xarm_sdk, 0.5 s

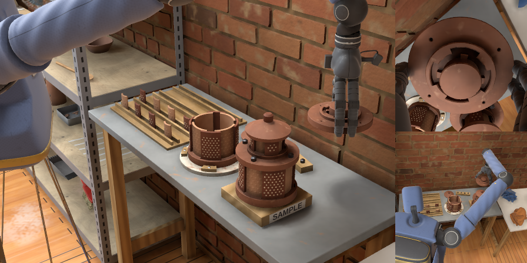R 919 -411 234, 1 1 -100, -30 -95 -1, 152, tips 0 -89 177, 15 85 178, -15 86 178. Base. Camera 332 -1576 826, 16 88 -45, 98 -20 -3
arm.set_servo_cartesian([918.7, -410.6, 234.1, -179.4, -0.3, -17.4])
arm.set_gripper_position(850)
arm.move_thumb(0.0, -89.4, 177.5)
arm.move_index(15.2, 85.0, 178.3)
arm.move_middle(-15.2, 85.7, 178.1)
base.move(0.0, 0.0, 0.0)

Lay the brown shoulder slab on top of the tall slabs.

arm.set_servo_cartesian([858.2, -355.1, 294.1, -179.3, -0.2, -17.0])
arm.set_gripper_position(767)
arm.move_thumb(0.0, -39.0, 184.9)
arm.move_index(15.2, 43.6, 184.1)
arm.move_middle(-15.2, 43.1, 184.0)
